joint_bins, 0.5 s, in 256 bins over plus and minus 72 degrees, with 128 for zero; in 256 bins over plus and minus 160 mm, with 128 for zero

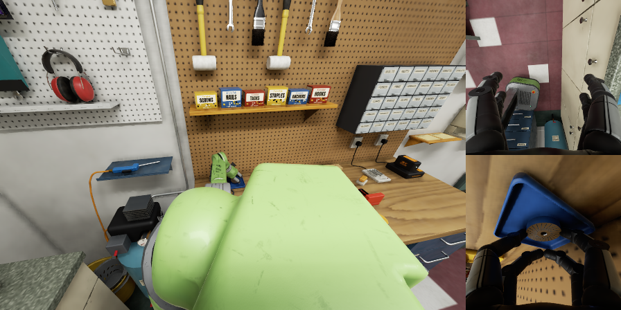R joints 82 50 19 20 -4 -77 -16, 74 -906 29, -35 -44 -83, 79 -62 0, 50, tips 18 -32 146, 18 34 146, -18 7 140, -18 -7 140. L joints 78 7 84 24 114 154 -135, 179 666 138, 0 0 -100, 99 15 0, 126, tips 18 74 147, 18 -74 147, -18 -74 147, -18 74 147. Torso joints 712. Base. Head -86 31. Camera 38 -91 702, 6 -85 -52, -100 -7 0

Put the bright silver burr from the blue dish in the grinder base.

128 122 139 131 133 120 126 70 128 128 128 128 128 128 128 128 128 128 128 128 128 128 128 128 128 128 128 255 128 128 128 128 128 128 128 128 128 128 128 128 128 128 128 128 128 128
